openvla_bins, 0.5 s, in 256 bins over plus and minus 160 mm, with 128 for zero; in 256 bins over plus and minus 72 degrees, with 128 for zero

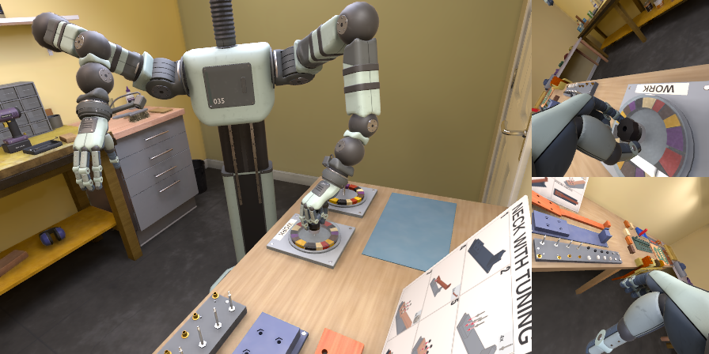R -330 -6 667, 9 90 43, 1 43 -90, 81, tips 13 -10 103, 18 89 104, 3 90 105, -11 90 102. L 124 118 821, 9 90 43, 88 -27 38, 21, tips 12 -17 104, 13 -62 105, 5 -38 54, -8 -36 49. Base. Camera 526, -9 -90 -43

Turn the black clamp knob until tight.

128 128 128 128 128 128 255 128 128 128 128 128 128 128 128 128 128 128 128 129 128 129 121 50 91 75 128 128 128 128 128 128 128 129 133 128 130 132 128 128 128
